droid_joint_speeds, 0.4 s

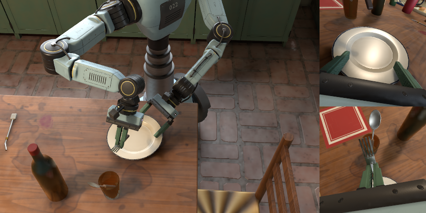R joints 119 77 -118 106 -117 91 -97, 436 -539 931, 22 -51 -83, -83 -54 11, 5. L joints 65 -18 -95 59 98 -21 146, 356 -359 791, -3 -89 -45, -100 3 0, 110. Torso joints 174. Camera 1025 -838 1909, -49 40 -77, 65 76 -2

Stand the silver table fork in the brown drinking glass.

[-0.07, -0.12, -0.06, -0.10, -0.67, 0.03, 0.25, 1.00, 0.00, 0.00, 0.00, 0.00, 0.00, 0.00, 0.00, 0.00, 0.000]
